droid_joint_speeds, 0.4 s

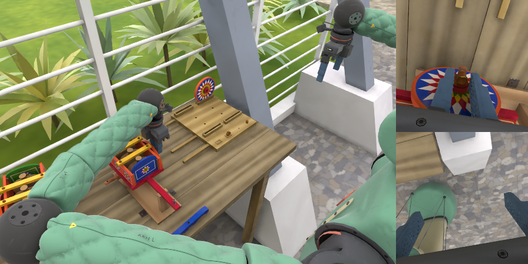R joints 128 86 -96 134 -66 110 -128, 449 -440 301, 0 0 -100, 0 -100 0, 110. L joints 100 41 -101 107 -85 83 -25, 748 139 87, 1 1 -100, -100 0 -1, 21. Torso joints 554. Base. Camera 103 526 833, 54 -50 -67, -68 -73 0

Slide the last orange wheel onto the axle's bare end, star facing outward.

[0.00, 0.00, 0.00, 0.00, 0.00, 0.00, 0.00, 0.00, 0.01, 0.00, 0.00, 0.00, 0.01, 0.01, 0.00, 0.80, 0.000, 0.000, 0.000, 0.000]
